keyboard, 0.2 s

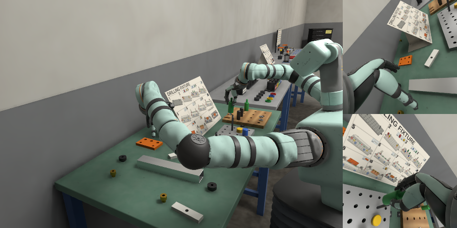R 290 400 1220, 0 100 0, -49 0 87, 22, tips 13 21 104, 20 54 105, 6 56 105. L -92 396 901, 0 100 0, 19 0 -98, 81, tips 13 10 103, 18 -89 104, 3 -90 105. Base. Camera 589, -1 34 94, 100 4 0

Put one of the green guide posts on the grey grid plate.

R> a23 f2 s41 e2 x15
